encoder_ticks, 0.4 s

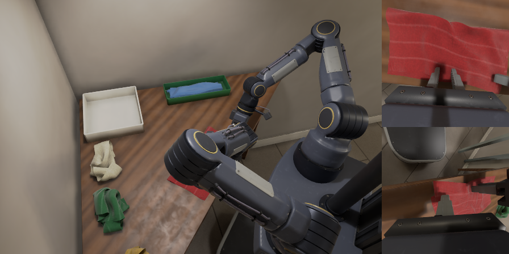R joints 57 58 58 123 -62 39 -140, 363 -128 17, 0 53 -85, -3 84 53, 0. L joints -1 59 41 122 -92 58 111, 362 8 16, 24 1 -97, 3 -100 0, 28. Torso joints 462. Base. Camera 223 521 889, 28 -55 -78, -86 -50 4
2694,2705,2708,3451,1340,2494,459,0,2035,2725,2509,3440,1001,2711,3314,28,462,0,0,2048

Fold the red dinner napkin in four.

2716,2669,2726,3502,1347,2481,476,2,2035,2728,2507,3439,997,2710,3317,28,461,0,0,2048
